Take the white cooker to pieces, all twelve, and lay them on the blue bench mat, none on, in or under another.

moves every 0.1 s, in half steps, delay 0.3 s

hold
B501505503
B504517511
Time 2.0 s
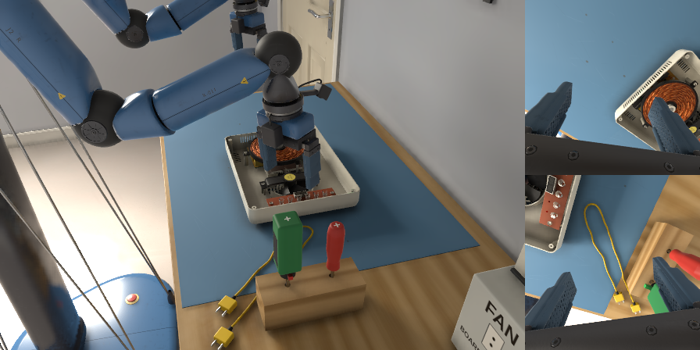C536 R512624416509600500572493431094e430591415 L490619559506600500570496429095e415588535

B507530519
B508535522
B507529518
R499498508 B504515510
hold
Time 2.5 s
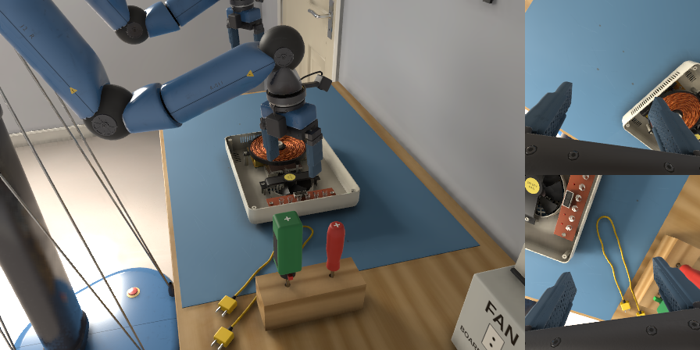C536 R514624429509600501575494434094e432591424 L487618571506600501573497431095e413588543

hold
hold
hold
hold
hold
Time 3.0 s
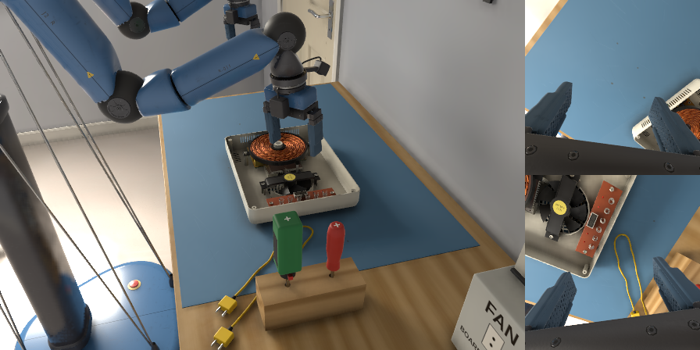C536 R515624440509600501576493436094e434591435 L484619581506600500574496433095e411588554

hold
hold
hold
R497500490500484500500 L497498484497484500500 B500500500
R495498497499468498500 L497506487490468498500
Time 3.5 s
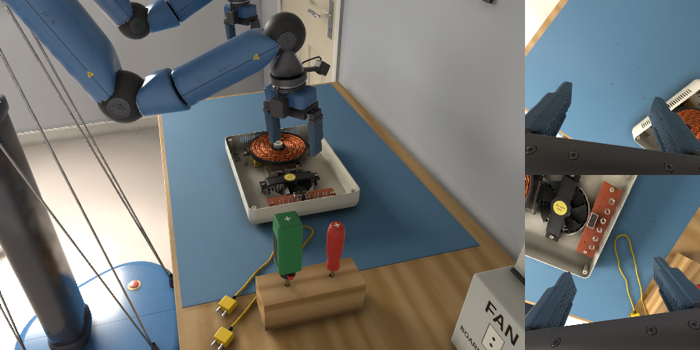C536 R515624442509600500576493436094e434591434 L484620583506600500575495433095e411588553

R494496505495452497500 L494516489483452498500
R494494508492436496500 L491520489477438498500
R490494503492422496500 L491520479472422500500
R487496497491412495500 L490518469468412503500
R488496495489406496500 L489514465465408508500
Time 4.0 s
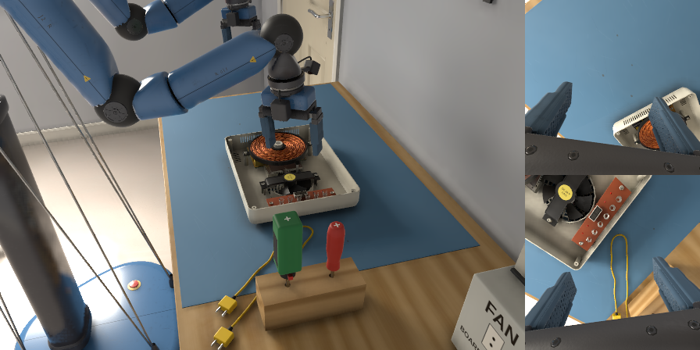C536 R514624441510599501591491460094e433591434 L483622579508599493590490458095e410588553

R488496495489402496500 L489512465463408512500
R489494499488402495500 L489510468461408516500
R488494502485404494500 L491508471458410519500
R487494503483404496500 L490506472457412523500
R487492500483402496500 L490502472455412527500
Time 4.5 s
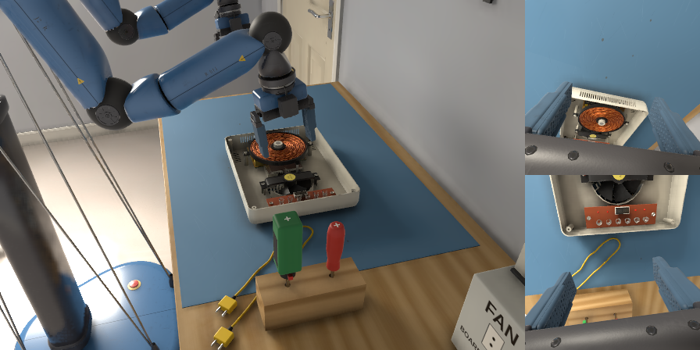C536 R511622440514599502588487545094e429593434 L481626571517595472591496542095e403591553

R487494497485402497500 L489500470453414531500
R486494496485404497500 L489496470453418534500
R487494497483404496500 L490494469450422536500
R486492499482404494500 L490490472449424539500
R487492500482404494500 L490488475448426543500
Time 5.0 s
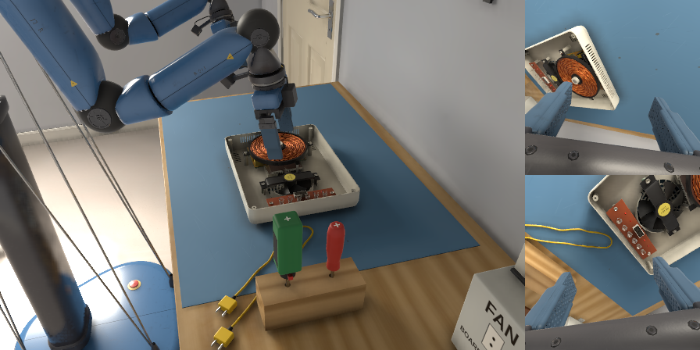C536 R508621441517599501516496599094e425594434 L478627563527584452527541587095e396594552

R487492500481404495500 L491486476444428546500
R486492499479404494500 L489484478443432547500
R486494499479404494500 L489482478440434550500
R486492499479406494500 L491480479438438551500
R486492499479412497500 L490478482438442554500
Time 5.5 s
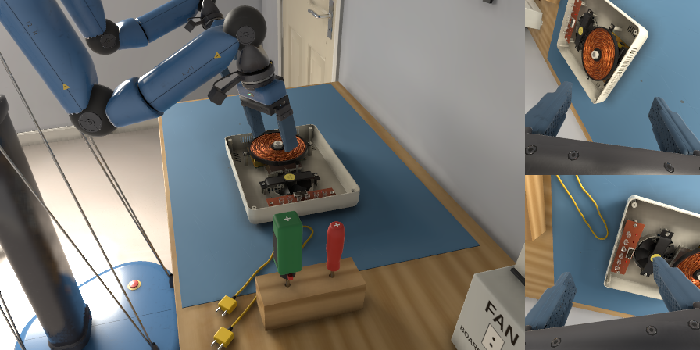C536 R504619440521598502432513572094e421596433 L476624556537568436450572547095e389596549

R489494499482424497500 L489476483436446555500
R492494499485438497500 L489476486438452554500
R494496499489454496500 L491478489444462546500
R496498501493468498500 L494480492454470538500
R497498500496484498500 L495486494466478528500
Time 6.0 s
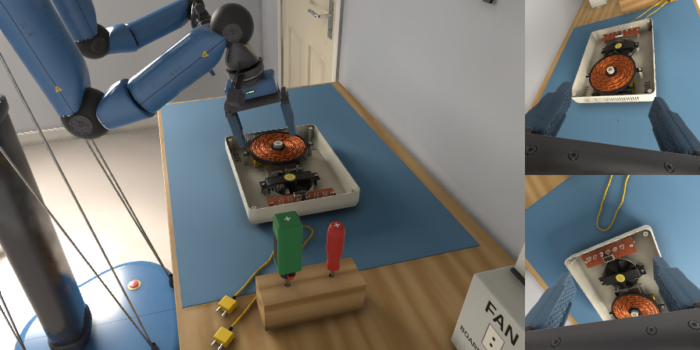C536 R501617440524597502403524498094e416597433 L473618551548547426414541470095e382598546

L496490495477484519500
L497494497488492510500
hold
hold
L501500502500500500500
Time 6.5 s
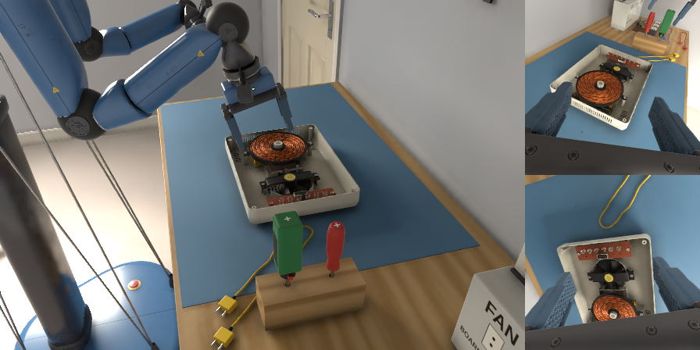C536 R500616440525597502406525477094e415597433 L471614549554535423418501443095e378599544

R499500496500500503480
R504500473 L500500500
R510500446499500506500
R511500419499500508500
R514500400499500508500
R516500394497500505500
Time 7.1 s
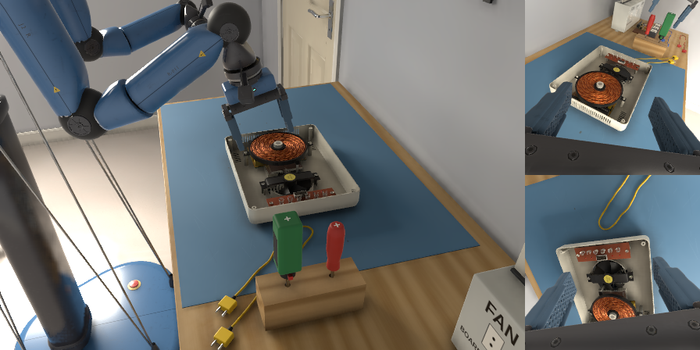C536 R500617437524597502406524477094e416597433 L472614549554535423418500443095e378599544

R516500394495500504500
R514500395494500505500
R514498395494500508500
R514498398495500509500
R515500402495502509500
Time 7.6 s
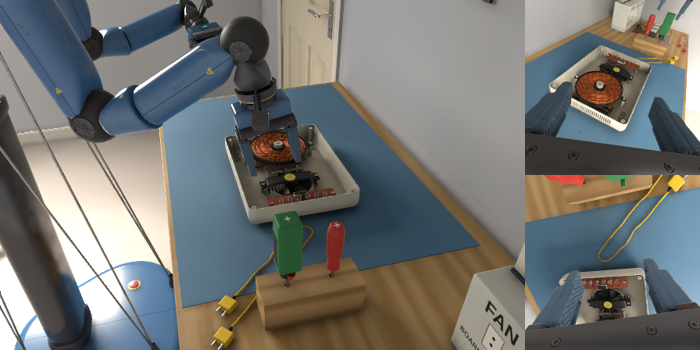C536 R505617411518598501404517477074e424594425 L472614549554535423418500443095e378599544

R512500420496502508500
R508498444498500507500
R504498471
hold
hold
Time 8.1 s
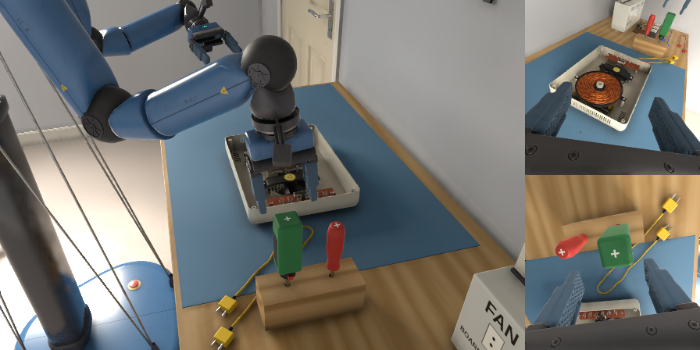C536 R509617385509600498403509477074e435589415 L472614549554535423418500443095e378599544

hold
hold
hold
R496522498502500509492
R493544498504500515500
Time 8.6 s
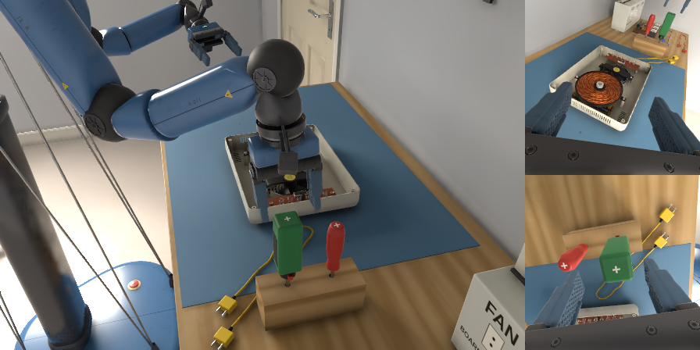C536 R509617381508600497403507476074e436587413 L472614549554535423418500443095e378599544

R494556499505500512500
R497560500
R500560500
R500558500500500500500
R497550500
